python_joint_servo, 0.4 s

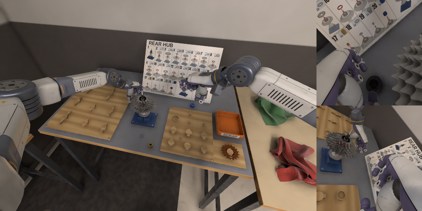R joints 79 34 -76 96 81 -49 0, 590 -4 196, 10 18 -98, 49 85 21, 30, tips 16 16 107, 16 79 108, 6 44 75, -10 40 66, -21 39 60. L joints 78 45 -97 66 102 -35 -2, 689 269 35, -7 -19 -98, -94 33 0, 27, tips 16 -18 106, 16 -76 107, 6 -44 75, -10 -40 66, -22 -39 60. Torso joints 703. Base. Head 13 45. Camera 128 18 591, 68 16 -71, 23 -97 0
right.servo_j([1.371, 0.598, -1.335, 1.677, 1.419, -0.857, -0.002])
right.gripper.move(0.030)
right.move_thumb(0.016, 0.016, 0.107)
right.move_index(0.016, 0.079, 0.108)
right.move_middle(0.006, 0.044, 0.075)
right.move_ring(-0.010, 0.040, 0.066)
right.move_little(-0.021, 0.039, 0.060)
left.servo_j([1.358, 0.780, -1.694, 1.148, 1.788, -0.618, -0.043])
left.gripper.move(0.027)
left.move_thumb(0.016, -0.018, 0.106)
left.move_index(0.016, -0.076, 0.107)
left.move_middle(0.006, -0.044, 0.075)
left.move_ring(-0.010, -0.040, 0.066)
left.move_little(-0.022, -0.039, 0.060)
torso.move(0.703)
base.move(0.000, 0.000, 0.000)
head.move(0.229, 0.792)

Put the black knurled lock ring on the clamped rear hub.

right.servo_j([1.370, 0.597, -1.334, 1.675, 1.420, -0.856, -0.005])
right.move_thumb(0.015, 0.016, 0.107)
right.move_index(0.016, 0.078, 0.108)
right.move_ring(-0.010, 0.041, 0.065)
left.servo_j([1.284, 0.728, -1.662, 1.060, 1.807, -0.581, -0.112])
left.move_ring(-0.010, -0.040, 0.067)
left.move_little(-0.021, -0.039, 0.060)
